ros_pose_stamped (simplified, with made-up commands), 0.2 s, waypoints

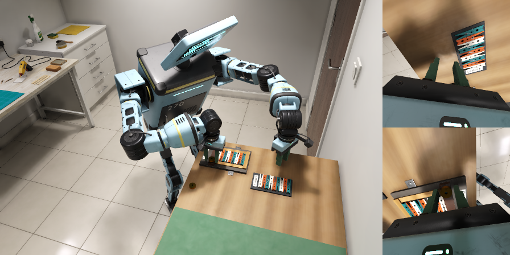R 477 -70 42, 0 0 -100, -75 -66 0, 36. L 673 148 75, 0 0 -100, 17 -98 1, 34. Base. Camera 1226 -538 913, -70 36 -62, 50 87 -6
right_pose: {position: {x: 0.4771, y: -0.0696, z: 0.0415}, orientation: {x: 0.912, y: -0.411, z: -0.001, w: 0.002}}
right_gripper: {position: 0.0360}
left_pose: {position: {x: 0.6729, y: 0.1476, z: 0.0747}, orientation: {x: 0.996, y: 0.088, z: 0.001, w: 0.003}}
left_gripper: {position: 0.0337}
base: {forward: 0.0000, left: 0.0000, turn_left: 0.000}

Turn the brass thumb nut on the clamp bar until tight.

right_pose: {position: {x: 0.4773, y: -0.0695, z: 0.0409}, orientation: {x: 0.999, y: 0.035, z: -0.004, w: 0.002}}
left_pose: {position: {x: 0.6727, y: 0.1474, z: 0.0749}, orientation: {x: 0.996, y: 0.088, z: 0.002, w: 0.003}}
